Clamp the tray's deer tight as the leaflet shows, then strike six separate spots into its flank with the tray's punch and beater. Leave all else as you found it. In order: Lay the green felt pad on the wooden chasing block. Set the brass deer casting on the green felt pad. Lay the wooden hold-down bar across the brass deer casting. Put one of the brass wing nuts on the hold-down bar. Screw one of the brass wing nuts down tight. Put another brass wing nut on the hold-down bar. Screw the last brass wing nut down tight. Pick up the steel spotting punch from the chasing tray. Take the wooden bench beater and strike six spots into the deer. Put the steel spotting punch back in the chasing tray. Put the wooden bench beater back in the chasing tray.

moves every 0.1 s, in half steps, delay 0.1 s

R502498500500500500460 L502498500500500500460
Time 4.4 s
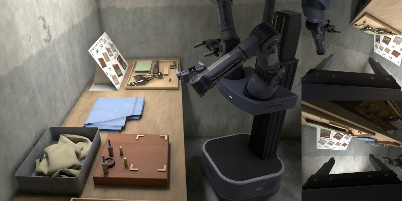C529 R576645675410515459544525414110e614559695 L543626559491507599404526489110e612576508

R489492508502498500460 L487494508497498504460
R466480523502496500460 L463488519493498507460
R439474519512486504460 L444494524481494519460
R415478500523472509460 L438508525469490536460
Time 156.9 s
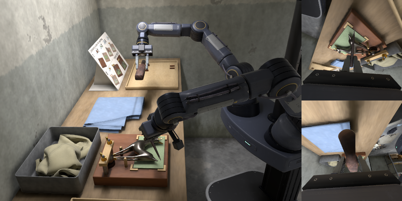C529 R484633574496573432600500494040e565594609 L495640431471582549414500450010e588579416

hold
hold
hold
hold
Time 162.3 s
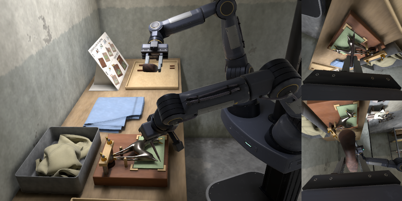C529 R498601491490544411599500489040e580554554 L495640431471582549414500450010e588579416

R476492468e470512510
R478490473498502502500e472512510
R477486476e474512510
R479484481500504500500e476512511
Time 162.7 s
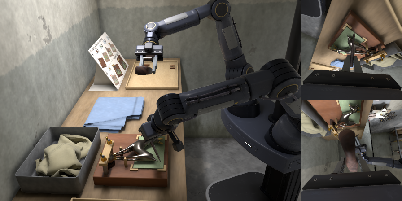C529 R493599485489544411599500488040e574557556 L495640431471582549414500450010e588579416

R480482483e478512511
R484480486498504500500e480510511
R485480490e482508510
R489482494498502502500e485508508
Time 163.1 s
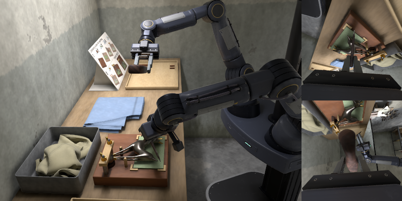C529 R488596482487544411599500485040e570559558 L495640431471582549414500450010e588579416

R490484497e487508506
R494486497500502500500e489506505
R498490498500502500500e494504501
Re496504499
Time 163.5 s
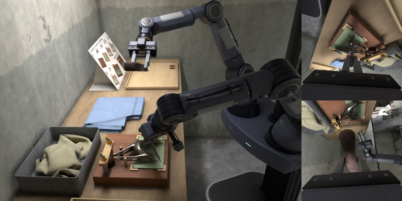C529 R486594481486544412599500484040e568560559 L495640431471582549413500450010e588579416

hold
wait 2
R502498500
L499498504502500502500
L491492523517500510500
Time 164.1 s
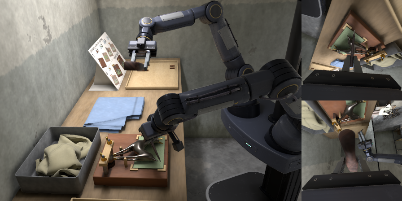C529 R486593481486544411599500484040e568560559 L495640432471582549414500450010e588579416

L480486542534500519500
L474482553547500527500
L472480553554498532500
L472480553558498535500
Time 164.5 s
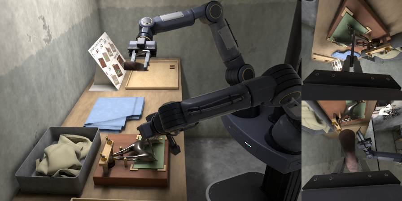C529 R486593481486544411599500484040e568560559 L490637441460561568413500450010e590584408

L472482551560500535500
L475486549558500535500
L477494545552498532500
L483508534534498519500
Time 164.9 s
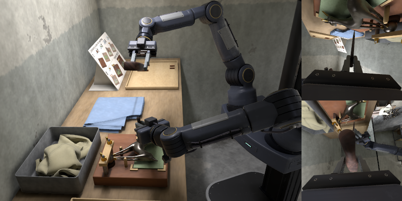C529 R486594481486544412599500484040e568560559 L484634451450517585414500449010e587601397

L490520525515500508500
L496518514
L501514504
L502510500
